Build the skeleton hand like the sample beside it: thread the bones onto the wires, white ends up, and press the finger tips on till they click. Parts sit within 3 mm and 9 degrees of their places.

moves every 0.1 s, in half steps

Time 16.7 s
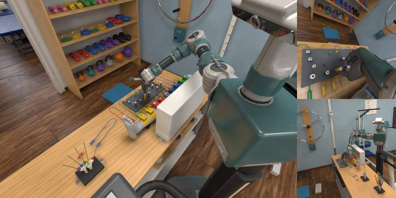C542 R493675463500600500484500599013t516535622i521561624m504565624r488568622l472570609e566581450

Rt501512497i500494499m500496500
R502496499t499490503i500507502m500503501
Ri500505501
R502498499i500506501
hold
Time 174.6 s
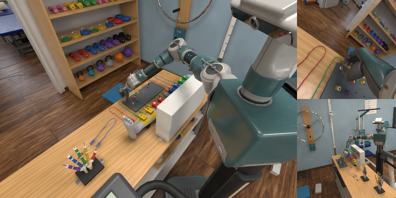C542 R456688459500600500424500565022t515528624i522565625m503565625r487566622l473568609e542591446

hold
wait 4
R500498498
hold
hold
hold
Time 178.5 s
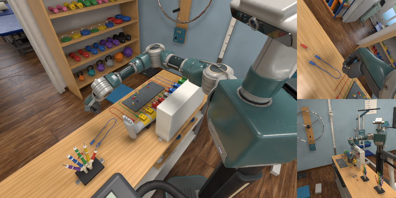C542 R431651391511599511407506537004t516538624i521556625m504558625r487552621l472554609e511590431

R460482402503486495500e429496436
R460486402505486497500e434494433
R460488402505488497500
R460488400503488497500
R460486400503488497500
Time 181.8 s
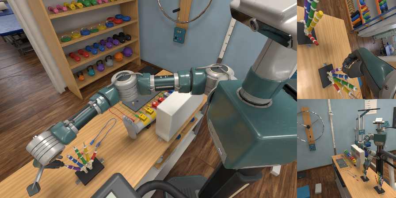C542 R411649318518595525402517507003t515538624i522555625m504557626r487551621l472553609e479590369

R504508501
hold
hold
Rt501510497i499496499m500493497
hold
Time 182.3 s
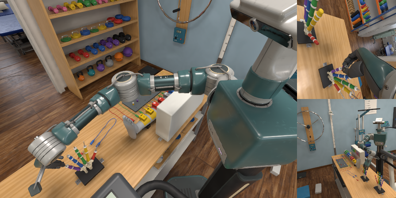C542 R411650318518595525402517507003t515538624i522555625m504557626r487551621l472553609e479591369

R504504499
R506512501
R507520504t500505498i500497499m500496498
R507522504t500501500i500499500m500499500
R508520502t500499500i500501500m500501500r500501500l500501500
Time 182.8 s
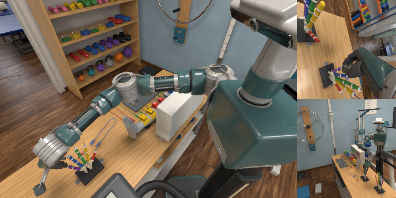C542 R412655319518595525402517507005t516537625i522556626m503557626r487551621l472553609e479593370

Rt500499500i500502500m500502500r500502500l500502500
Rt500498500i500502500m500502500r500503500l500503500
Rt500498500i500503500m500503500r500503500l500504500
Rt500495500i500506500m501505500r500509500l499508500
Rr500510500l500509500
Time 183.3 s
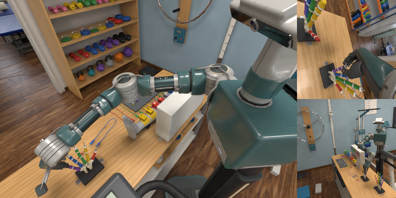C542 R412655319518595525402517507014t516533624i521561626m504562626r487558621l472560609e480594370

Ri500503500m500502500
Rl501504500
hold
Rt499500500
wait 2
R498478493t500499500i499501500m500501500r500501500l500501500
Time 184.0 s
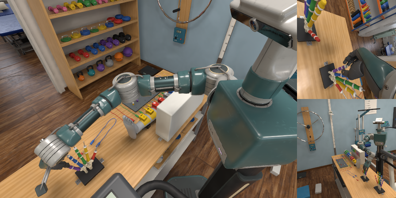C542 R412655319518595525402517507017t515531624i521563626m504563626r487564621l473565609e480594370

R494458492t500498500i499502500m500502500r500502500l500502500
R488446499502506500500t500497500l500502500e497470485
R484448515502512500500e498472489
R482464539501520504500e499480506
R485488562501528504500e500492518
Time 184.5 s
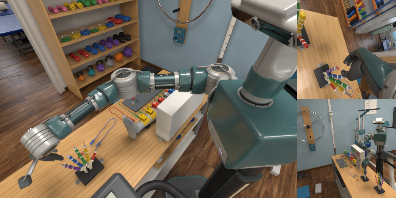C542 R407644324519595524403515518022t515528624i521565626m504565626r487566621l473567609e479588369

R492500576501534506500
R499500580502536507500
R516504580502536507500
R528506579502536507500
R536508581503536505500
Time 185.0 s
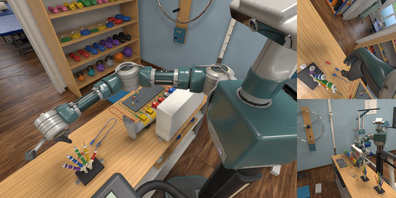C542 R410645346520596518413509549022t515528624i521565626m504565626r487566621l473567609e481589382

R538508579501536504500e514504555
R539510577501536506500e519504558
R539510577502536507500e520506554
R539510577503536505500
R539508577503538505500
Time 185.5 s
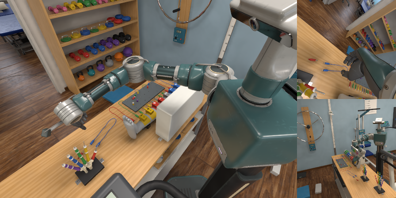C542 R420648367520597512434504575022t515528624i521565626m504565626r487566621l473567609e486590398

R538508579501538504500
R540510580501536504500
R540510580502536507500
R539508577502536507500e532504547
R539510575503536505500e531502542
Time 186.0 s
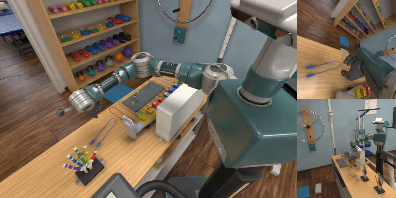C542 R430651389517598507463500593022t515528624i521565626m504565626r487566621l473567609e494593412

R541512576503536505500e531504541
R544516574501536504500e535510541
R544518572501536506500e536510540
R543522570502536507500e535510535
R543522570502536507500e535508533
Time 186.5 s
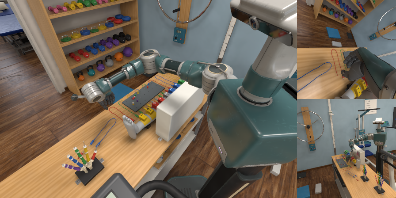C542 R440656409514599503495497600022t515528624i521565626m504565626r487566621l473567609e504594423

R545526569503536505500e536508531
R548528567501536504500e538506532
R548530567501536506500
R548532565502536507500
R549534563502536507500
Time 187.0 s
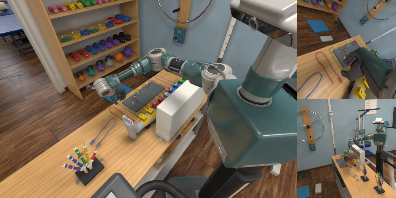C542 R452665427508600501529497596022t515528624i521565626m504565626r487566621l473567609e514596432

R550536564503538505500
R550536564501538504500
R549536561501536506500
R549536561502536507500
R549538561502536507500
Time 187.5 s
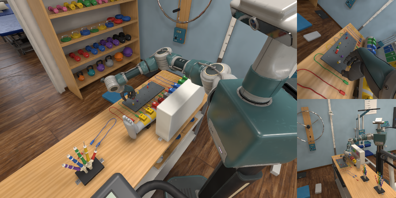C542 R465675444503600500560498580022t515528624i521565626m504565626r487566621l473567609e523598437

R545548554501532504500
R536556546501526504500
R523554526501516502500e495512495
R512544509e490512491
R502524499
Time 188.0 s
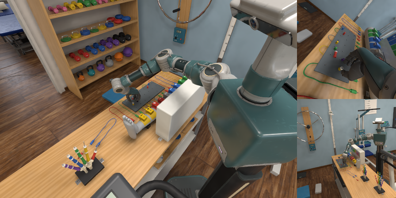C542 R471688453501600500572499569022t515528624i521565626m504565626r487566621l473567609e525601438

hold
R502498499
hold
R502500499t500501500
R500510498
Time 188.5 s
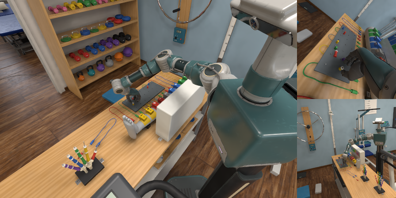C542 R471689453501600500572499570022t515528624i521565626m504565626r487566621l473567609e525602438

R500522498500500502500t500504500i500496500m500496500r500498500l500497500
R502528499t501504499i500497499m500498499r500496500l500496500
R502528499t501508498i500495499m500497499r500493500l500493500
R500518498t500504500i500496500m500495500r500497500l500496500
R500508498r500496500l500494500
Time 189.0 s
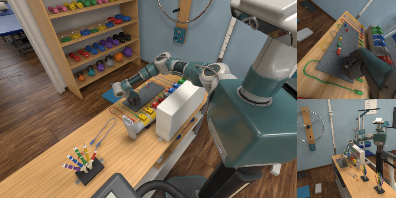C542 R471695453500600500572500570010t515535624i521559625m504560626r487560621l472561609e523605436

R502500499t499501501i500496500m500495500r500496500l500494500
Rt500503500i500495500m500494499l500494500
Rt500504500i500495500m500494500r501495500l500495500
Rt500499500m501500500r500495500
R502496499t500505498i500499499m501499499r500495500
